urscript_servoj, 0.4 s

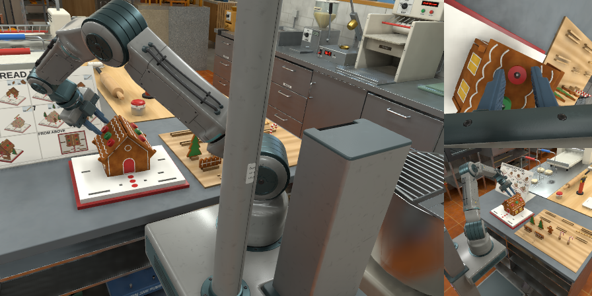R joints -56 47 -32 83 -16 64 7, 584 215 146, 20 -59 -78, 46 -65 61, 32. Torso joints 572. Base. Camera -429 406 603, 75 -47 -46, -50 -87 8
servoj([-0.9748, 0.8168, -0.5602, 1.4532, -0.2862, 1.1244, 0.1246])
rq_move(182)
set_torso([0.572])
set_base([0.000, 0.000, 0.0000])

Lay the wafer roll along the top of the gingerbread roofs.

servoj([-0.9491, 0.6971, -0.6046, 1.4941, -0.2764, 1.1406, 0.1599])
set_base([0.000, 0.000, 0.0006])
